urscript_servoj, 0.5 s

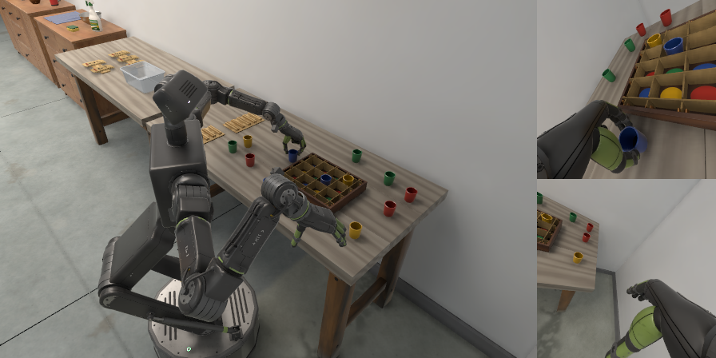R joints -15 86 60 116 91 -98 22, 349 -431 292, 0 0 -100, 100 0 0, 96, tips 15 -12 123, 21 106 124, 4 106 125, -13 107 122, -28 104 102. L joints 91 71 -100 107 71 -47 29, 505 319 53, 0 0 -100, -97 25 0, 38, tips 15 -18 124, 23 -70 126, 6 -71 125, -9 -40 62, -21 -39 56. Torso joints 338. Base. Camera 88 -1054 1012, 17 77 -62, 98 -22 0
servoj([-0.2573, 1.5002, 1.0389, 2.0170, 1.5907, -1.7111, 0.3897]) # right
rq_move(0) # right
set_thumb([0.015, -0.012, 0.123]) # right
set_index([0.021, 0.106, 0.124]) # right
set_middle([0.004, 0.106, 0.125]) # right
set_ring([-0.013, 0.107, 0.122]) # right
set_little([-0.028, 0.104, 0.102]) # right
servoj([1.5920, 1.2416, -1.7540, 1.8625, 1.2344, -0.8226, 0.5073]) # left
rq_move(155) # left
set_thumb([0.015, -0.018, 0.124]) # left
set_index([0.023, -0.070, 0.126]) # left
set_middle([0.006, -0.071, 0.125]) # left
set_ring([-0.009, -0.040, 0.062]) # left
set_little([-0.021, -0.039, 0.056]) # left
set_torso([0.338])
set_base([0.000, 0.000, 0.0000])

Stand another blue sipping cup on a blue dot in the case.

servoj([1.6522, 1.2537, -1.7037, 1.8771, 1.3069, -0.9161, 0.4691]) # left
rq_move(195) # left
set_thumb([0.015, -0.025, 0.124]) # left
set_index([0.023, -0.067, 0.125]) # left
set_middle([0.006, -0.068, 0.124]) # left
set_ring([-0.010, -0.041, 0.057]) # left
set_little([-0.021, -0.041, 0.052]) # left
set_base([0.000, 0.000, 0.0003])
